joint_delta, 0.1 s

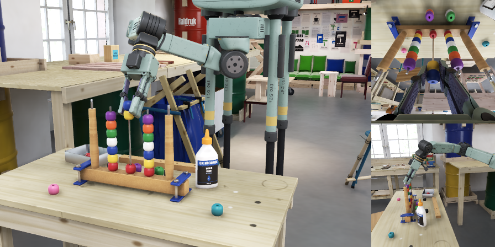R joints 58 107 -85 96 -93 68 -139, 868 -63 219, 53 2 -85, -4 100 0, 26. Torso joints 611. Camera 1731 499 414, -88 -41 -23, -42 91 0

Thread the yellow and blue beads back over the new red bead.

R502477470518466474519475
